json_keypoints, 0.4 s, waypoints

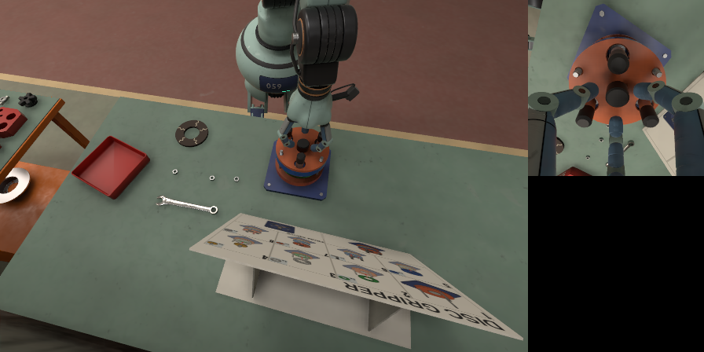R 451 40 140, 0 0 -100, 98 -21 0, 46, tips 0 -31 147, 27 16 146, -27 15 146. Base. Camera 806 -47 614, -48 -2 -88, 1 100 -2
{"arm": {"points": [451.4, 39.8, 259.9, 419.3, 46.5, 139.9, 483.6, 32.7, 140.0], "thumb": [0.0, -31.0, 146.9], "index": [26.8, 15.7, 146.1], "middle": [-26.6, 15.3, 146.3]}, "base": [0.0, 0.0, 0.000]}

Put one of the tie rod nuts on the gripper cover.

{"arm": {"points": [451.5, 39.9, 292.2, 419.3, 46.6, 172.3, 483.4, 32.7, 172.2], "index": [26.7, 15.6, 146.2], "middle": [-26.5, 15.2, 146.7]}, "base": [0.1, -0.1, 0.000]}
